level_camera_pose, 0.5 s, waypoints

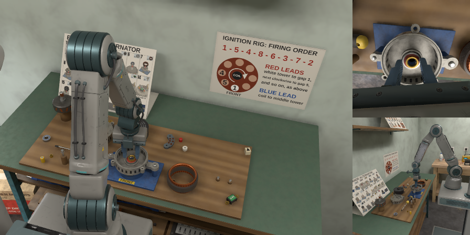R -117 984 892, 0 100 0, 100 0 -9, 34. Base. Camera 1087, 3 67 74, 100 -4 0
R471746473500600500600500491034 B500500500

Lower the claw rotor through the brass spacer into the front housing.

R436733506500600500599500487034
